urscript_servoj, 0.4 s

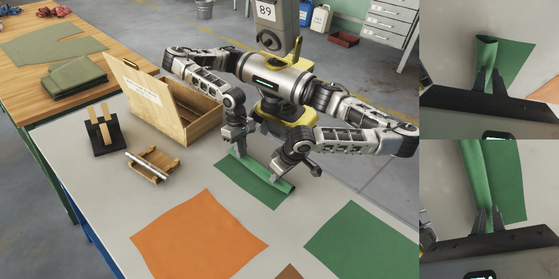R joints 108 10 -97 102 -75 68 8, 356 86 41, 3 26 -97, 99 -12 0, 14. L joints 109 68 -100 116 -69 84 -49, 374 238 41, -3 -26 -97, 99 -12 0, 15. Torso joints 227. Base. Camera 1009 524 780, -56 -51 -66, -67 74 0
servoj([1.8894, 0.1724, -1.6877, 1.7864, -1.3094, 1.1906, 0.1315]) # right
rq_move(222) # right
servoj([1.9086, 1.1907, -1.7521, 2.0273, -1.2002, 1.4623, -0.8616]) # left
rq_move(220) # left
set_torso([0.227])
set_base([0.000, 0.000, 0.0000])

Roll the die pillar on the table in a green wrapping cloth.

servoj([1.8726, 0.1745, -1.6932, 1.7351, -1.3085, 1.2023, 0.0768]) # right
servoj([1.8889, 1.1439, -1.7495, 1.9602, -1.2048, 1.4539, -0.8854]) # left
set_base([0.000, 0.000, 0.0001])
